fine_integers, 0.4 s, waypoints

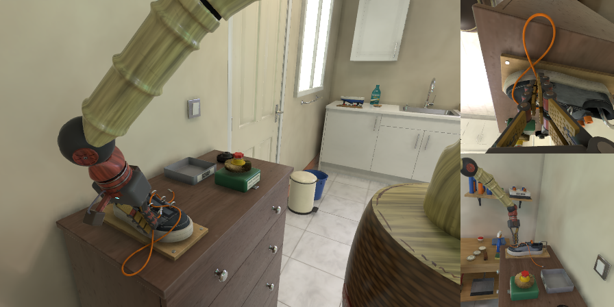R 643 -82 75, -6 -47 -88, 100 -10 -2, 0. Base. Camera 354 389 440, 18 -92 -33, -98 -20 1
64266,-8219,7494,20491,18691,-5308,34,0,0,0

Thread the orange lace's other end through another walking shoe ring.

64318,-8359,7477,20475,18694,-5310,0,5,-5,0
